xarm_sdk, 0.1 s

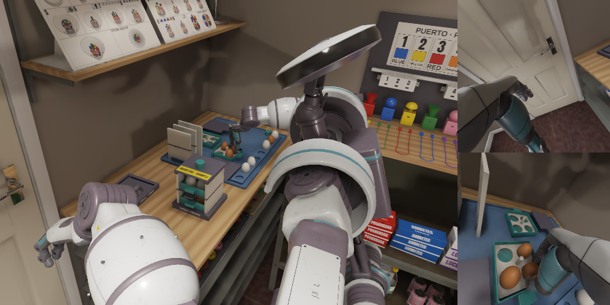R 481 -666 53, 0 0 -100, 59 -80 0, 20, tips 22 29 153, 23 84 155, 8 56 78. L 547 417 304, 1 0 -100, -100 -1 -1, 119, tips 22 14 152, 30 -130 154, 6 -130 154. Base. Camera 99 837 931, 23 -83 -51, -95 -29 5
right.set_servo_cartesian([480.8, -666.2, 53.4, 179.8, 0.1, 36.4])
right.set_gripper_position(144)
right.move_thumb(21.8, 29.2, 153.3)
right.move_index(23.0, 83.8, 155.2)
right.move_middle(8.5, 55.7, 78.1)
left.set_servo_cartesian([547.1, 417.3, 304.1, -179.4, 0.1, -89.7])
left.set_gripper_position(850)
left.move_thumb(21.5, 13.6, 151.9)
left.move_index(29.9, -129.6, 153.6)
left.move_middle(5.8, -130.2, 154.5)
base.move(0.0, 0.0, 0.0)

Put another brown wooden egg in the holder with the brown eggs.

right.set_servo_cartesian([481.0, -666.2, 54.0, 179.7, 0.0, 36.5])
right.set_gripper_position(149)
right.move_thumb(21.8, 28.8, 153.1)
right.move_index(23.2, 84.6, 155.1)
right.move_middle(8.5, 55.7, 78.0)
left.set_servo_cartesian([547.1, 417.3, 304.3, -179.4, 0.1, -89.7])
base.move(-0.1, 0.1, 0.0)
